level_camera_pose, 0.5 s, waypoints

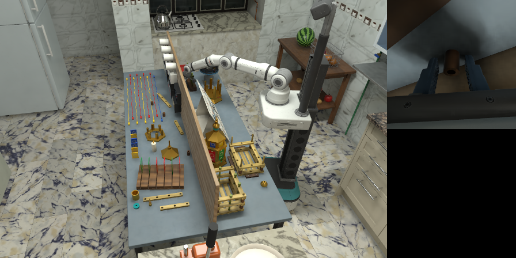R -115 1348 2180, -38 90 22, -35 8 -93, 36. Base. Camera 1369, 0 64 77, 100 0 0
R471837795462590522465508407036 B500500500

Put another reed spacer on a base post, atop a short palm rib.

R471837795462590522465508407012
